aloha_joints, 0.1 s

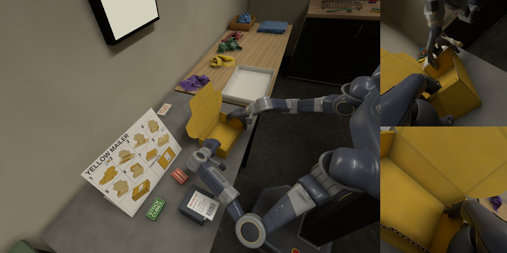R joints 21 53 -65 102 19 -98 50, 516 -65 53, 3 -8 -100, 100 3 3, 96, tips 15 -9 123, 24 105 124, 7 106 125, -11 39 65, -22 39 59. L joints 54 64 -76 74 116 -72 -76, 526 165 47, 11 -36 -93, -10 92 -37, 23, tips 15 -29 124, 24 -66 126, 6 -67 126, -10 -40 70, -21 -40 58. Torso joints 476. Base. Camera 249 651 834, 46 -52 -72, -80 -59 -8
[0.944, 1.125, -1.320, 1.288, 2.021, -1.256, -1.323, 0.24, 0.015, -0.029, 0.124, 0.024, -0.066, 0.126, 0.006, -0.067, 0.126, -0.010, -0.040, 0.070, -0.021, -0.040, 0.058, 0.363, 0.933, -1.136, 1.781, 0.323, -1.715, 0.867, 1.00, 0.015, -0.009, 0.123, 0.024, 0.105, 0.124, 0.007, 0.106, 0.125, -0.011, 0.039, 0.065, -0.022, 0.039, 0.059, 0.476, 0.000, 0.000, 0.000]

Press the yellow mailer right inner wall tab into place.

[0.933, 1.131, -1.329, 1.274, 2.016, -1.268, -1.315, 0.08, 0.015, -0.029, 0.125, 0.024, -0.062, 0.125, 0.006, -0.061, 0.124, -0.010, -0.042, 0.071, -0.021, -0.039, 0.059, 0.368, 0.923, -1.142, 1.779, 0.320, -1.710, 0.868, 1.00, 0.015, -0.007, 0.124, 0.024, 0.106, 0.124, 0.006, 0.106, 0.125, -0.010, 0.039, 0.065, -0.021, 0.039, 0.060, 0.476, 0.000, 0.000, 0.001]
